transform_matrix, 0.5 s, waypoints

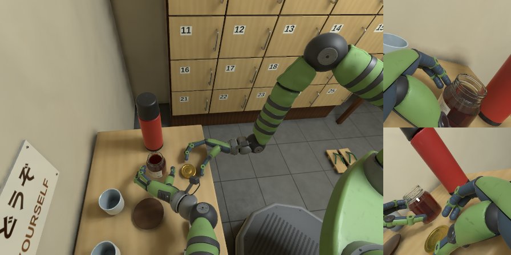R 619 148 24, 15 93 -34, 99 -11 13, 68, tips 15 0 145, 23 82 144, 6 85 143. L 701 257 50, 64 -55 -53, -71 -69 -15, 87, tips 15 9 146, 23 -92 144, 6 -94 143. Camera 434 467 720, 35 -51 -78, -79 -61 5
right matrix: -0.082 0.985 0.151 0.619 0.351 -0.113 0.929 0.148 0.933 0.129 -0.337 0.024; gripper: 0.068; thumb: 0.015 0.000 0.145; index: 0.023 0.082 0.144; middle: 0.006 0.085 0.143
left matrix: 0.287 -0.708 0.645 0.701 -0.470 -0.691 -0.549 0.257 0.835 -0.145 -0.531 0.050; gripper: 0.087; thumb: 0.015 0.009 0.146; index: 0.023 -0.092 0.144; middle: 0.006 -0.094 0.143

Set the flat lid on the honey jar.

right matrix: -0.077 0.985 0.157 0.623 0.355 -0.120 0.927 0.173 0.932 0.127 -0.340 0.014; gripper: 0.072; thumb: 0.015 -0.003 0.145; index: 0.023 0.084 0.144; middle: 0.006 0.084 0.143
left matrix: 0.291 -0.703 0.649 0.722 -0.467 -0.696 -0.545 0.239 0.835 -0.144 -0.531 0.032; gripper: 0.098; thumb: 0.015 0.016 0.143; index: 0.023 -0.097 0.144; middle: 0.006 -0.096 0.143
